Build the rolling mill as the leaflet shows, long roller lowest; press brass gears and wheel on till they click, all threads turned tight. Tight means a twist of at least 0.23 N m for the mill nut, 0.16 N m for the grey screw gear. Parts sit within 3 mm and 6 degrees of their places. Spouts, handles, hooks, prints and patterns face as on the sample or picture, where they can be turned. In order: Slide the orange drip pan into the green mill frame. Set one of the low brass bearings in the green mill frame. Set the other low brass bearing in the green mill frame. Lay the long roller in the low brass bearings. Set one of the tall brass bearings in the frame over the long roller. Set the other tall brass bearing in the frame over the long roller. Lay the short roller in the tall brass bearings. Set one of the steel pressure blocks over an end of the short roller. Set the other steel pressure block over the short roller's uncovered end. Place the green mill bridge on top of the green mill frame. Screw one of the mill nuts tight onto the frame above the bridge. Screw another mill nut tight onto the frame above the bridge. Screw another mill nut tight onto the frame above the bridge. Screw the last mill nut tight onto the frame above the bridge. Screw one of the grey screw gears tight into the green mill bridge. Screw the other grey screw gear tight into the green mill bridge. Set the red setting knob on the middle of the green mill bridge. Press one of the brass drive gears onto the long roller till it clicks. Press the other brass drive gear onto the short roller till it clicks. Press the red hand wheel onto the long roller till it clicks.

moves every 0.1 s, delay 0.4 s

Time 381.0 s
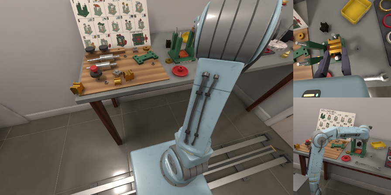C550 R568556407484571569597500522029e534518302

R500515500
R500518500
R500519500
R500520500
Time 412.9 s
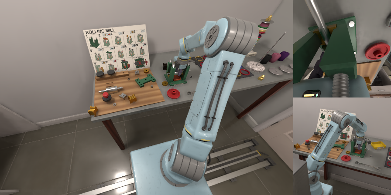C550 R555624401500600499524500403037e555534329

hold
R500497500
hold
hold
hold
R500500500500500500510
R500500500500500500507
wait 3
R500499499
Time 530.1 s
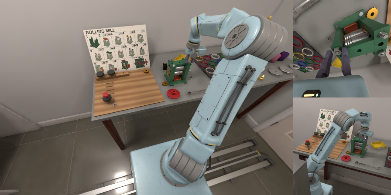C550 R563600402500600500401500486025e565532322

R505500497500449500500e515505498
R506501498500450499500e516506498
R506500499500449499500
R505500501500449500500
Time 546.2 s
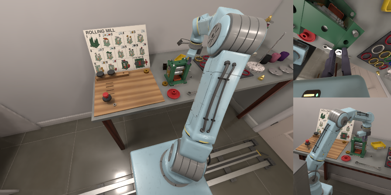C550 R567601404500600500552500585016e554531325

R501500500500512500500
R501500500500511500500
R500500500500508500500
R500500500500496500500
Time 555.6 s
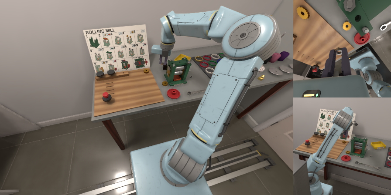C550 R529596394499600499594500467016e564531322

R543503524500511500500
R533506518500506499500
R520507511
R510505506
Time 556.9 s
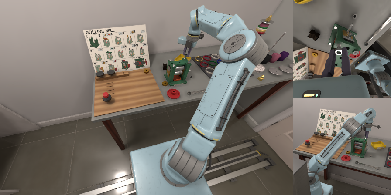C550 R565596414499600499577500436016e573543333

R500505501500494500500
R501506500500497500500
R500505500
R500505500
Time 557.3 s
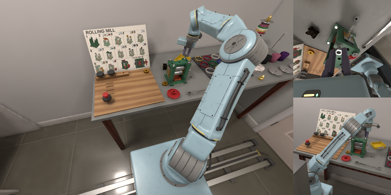C550 R564597414500600499585500447016e574544333

R500504500
R500503500
R499501500500503500500e503502500
R499501499500521500500
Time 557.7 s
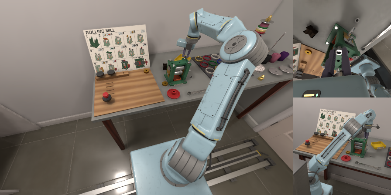C550 R564599414500600500587500450016e574544334

R498501498500539500500
R497501498500547500500
R497501499500550500500
R497501500500549500500e493496499
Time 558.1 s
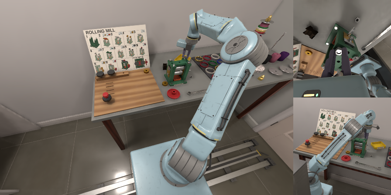C550 R564600414499600500583500445016e575545334

R496501500500549499500
R496501501500548500500
R496501502500550500500
R497501502500550500500
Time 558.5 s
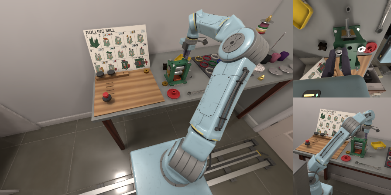C550 R563600413500600500527500404016e572542333

R497501503500550500500e492499503
R498501504500551500500
R498501504500551500500
R499501505500552500500
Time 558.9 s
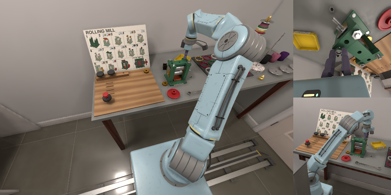C550 R562600414500600500454500411016e568540333

R500501505500551500500
R500501505500553500500e493501505
R501501505500552500500
R502501504500553500500
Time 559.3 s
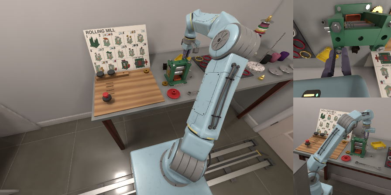C550 R561600415500600500405500469016e564539333

R503501504500554500500
R503501503500554500500
R504501503500553500500
R504501502500554500500
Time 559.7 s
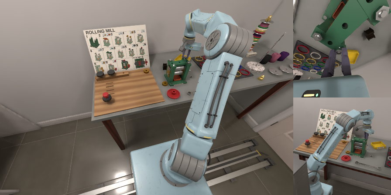C550 R561600416500600499411501546016e560539335

R504501501500553500500e495500501
R504501500500553500500
R504501499500553500500
R504501499500554500500
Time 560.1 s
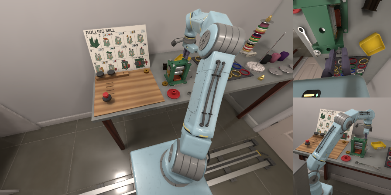C550 R562600417500600499474501597016e555539337

R503501498500554500500
R502501497500554500500
R502501497500553500500
R501501497500554500500e492497498
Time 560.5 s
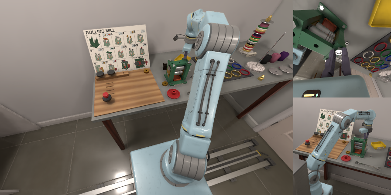C550 R564600417500600499552501586016e552539337

R500501497500553500500
R499501497500554500500
R499501497500544500500
R499501499500524500500
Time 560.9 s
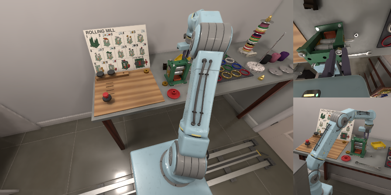C550 R565600416500600499598500521016e547538337

hold
R499501500500501500500
hold
hold
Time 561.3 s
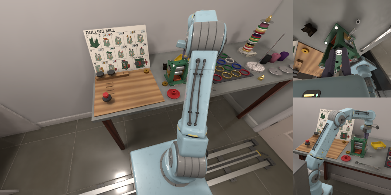C550 R565600414500600500588500452016e542537337

R500501500500499500510
R500501500500499500509
hold
R499500501
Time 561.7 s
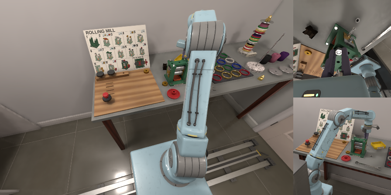C550 R564600414500600500586500450016e542537337

R500500501500492500500
R502500502500472500500
R504499503500455500500
R503499505500449500500
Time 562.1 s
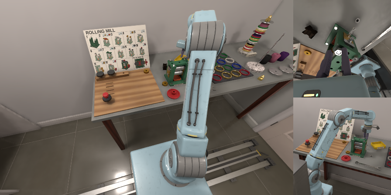C550 R565600414500600500587500450025e542537337

R501500506500447500500e515504501
R499500506500446500500e515504501
R499499505500446500500
R496499504500447500500
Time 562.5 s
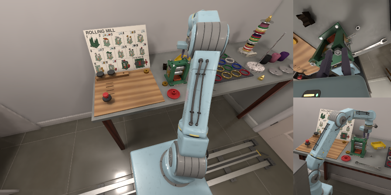C550 R566600415500600500600500496025e544538337

R496500503500446500500
R495500503500447500500
R495500502500447500500
R494500500500448500500
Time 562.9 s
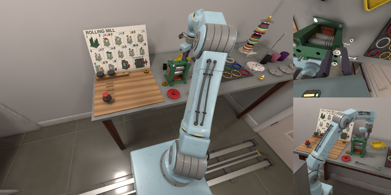C550 R565600418500600500571500570025e550539338

R495500498500448500500e510500497
R495500498500446500500e511500496
R496501497500446500500e509499496
R495501496500446500500e508499495
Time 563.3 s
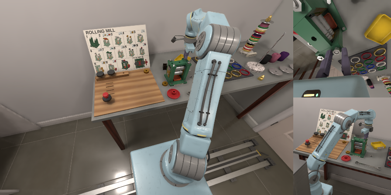C550 R563600419500600500498500600025e553540338

R496500495500446500500e509499495
R498499495500447500500e509498494
R499500495501447500500e510498494
R500500495501448500500e510499494
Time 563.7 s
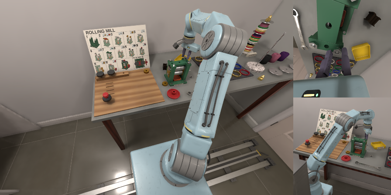C550 R561600417500600499425500567025e557540337

R502500494500447499500e510500495
R502500495500449499500e511500495
R503500496500449500500
R504500496500449500500
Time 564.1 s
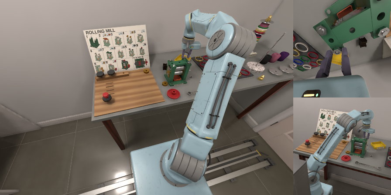C550 R560600415499600500400499491025e561539334

R505500497500449500500
R506500498500449500500
R506501499500450500500
R505500500500451500500e512506500
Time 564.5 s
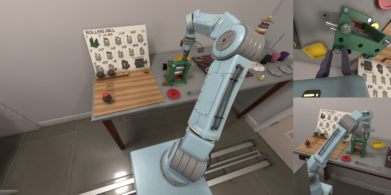C550 R561600413500600500436500424025e566540332

R505500501500452500500e512507502
R505500502500452500500e515510503
R504500503500451500500e524518506
R504501504500449500500e530526508
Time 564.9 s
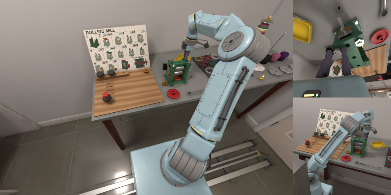C550 R563600412500600500508500400025e570541331

R502500504500465500500e520520508
R498500503500485500475e506510506
R496500502
hold
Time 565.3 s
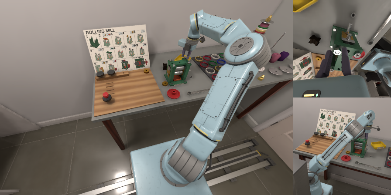C550 R565600413500600500573500432025e578546333

hold
hold
hold
R500500500500501500500
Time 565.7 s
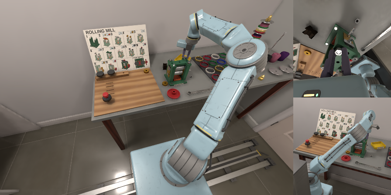C550 R565600414500600500587500451017e583551335

R499500499500516500500e492491497
R498500498500536500500e478479494
R497500498500547500500e471476493
R497500498500550500500
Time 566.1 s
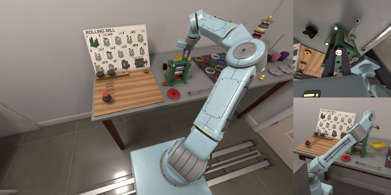C550 R565600415500600500587500451016e583551335

R497500499500549500500
R496500500500548500500
R496500500500549500500
R496500501500549500500
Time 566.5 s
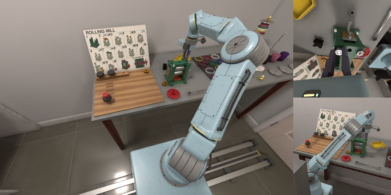C550 R564600414500600500547500412016e575544333

R496500502500551500500
R497500503500550500500
R497500504500551500500
R498500504500551500500
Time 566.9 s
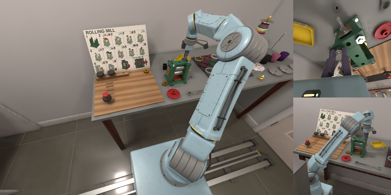C550 R562600413500600500475500403016e570541332

R498500505500551500500e493500503
R499500505500551500500e494501504
R500500505501552500500e492501504
R501500505501552500500
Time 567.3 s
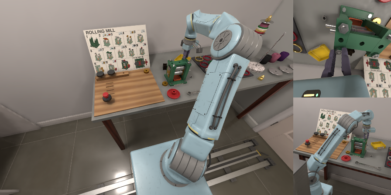C550 R561600414500600499414500448016e565540333

R502500505500553500500
R503500505500553500500
R504500504500553500500
R504500504500553500500
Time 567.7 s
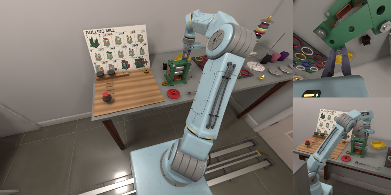C550 R561600416500600500403500525016e561539334

R505500503500554500500
R505500502501554500500e495499501
R505500501501553500500
R505500500500553500500
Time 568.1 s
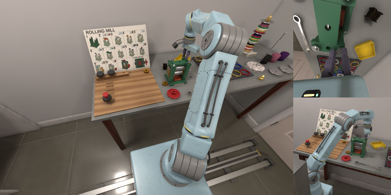C550 R562600417500600499451501587016e556539336

R505500499500553500500
R505500498500554500500
R504500497500554500500
R503500497500553500500
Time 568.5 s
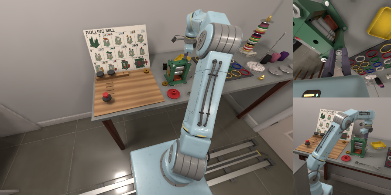C550 R563600417500600500529500596016e553539337

R502500496500554500500e492498499
R501500496500554500500e492497498
R500500496500554500500
R500500496500549500500
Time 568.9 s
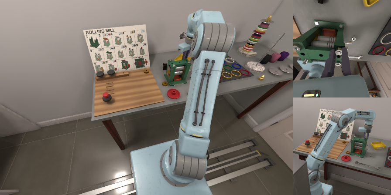C550 R564600416500600500590500544016e548538337

R499500498500529500500
hold
hold
R500500500500500500510
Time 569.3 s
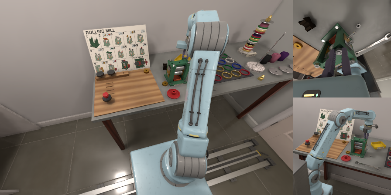C550 R565600415500600500594500465016e544537337

R500500500500500500509
hold
hold
hold
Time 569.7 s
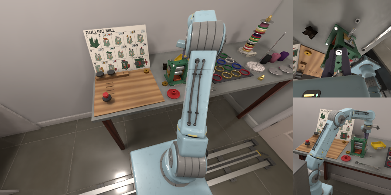C550 R565600414500600500587500450016e542537337

R501500501500485500500
R503500502500464500500
R504500504500451500500
R502500505500446500500
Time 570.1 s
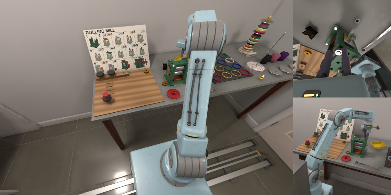C550 R565600414500600500587500450025e542537337

R500500505500446500500e515504502
R498500505500447500500e514504502
R498500505500447500500e511504503
R495500505500446500500e509503502
